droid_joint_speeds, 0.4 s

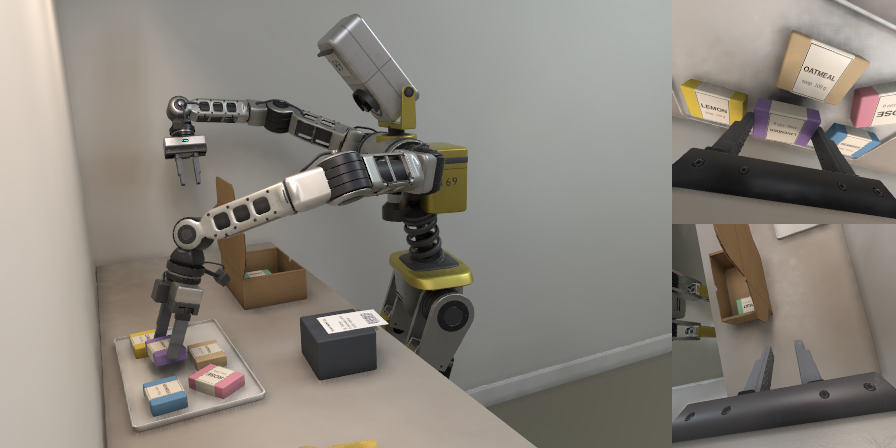R joints 115 23 -120 42 -36 94 -86, 572 -186 1145, -9 41 -91, 98 20 -1, 30. L joints 100 46 -122 66 -87 55 -138, 603 395 930, 32 12 -94, -34 94 0, 79. Torso joints 438. Base. Camera 463 1403 1371, -18 -96 -23, -98 19 -4

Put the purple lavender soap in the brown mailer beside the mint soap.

[0.00, 0.00, 0.00, -0.01, 0.00, 0.00, 0.00, 0.73, 0.45, 0.36, -0.10, 0.95, -0.29, 0.42, 1.05, 0.37, 0.000, 0.000, 0.000, 0.000]
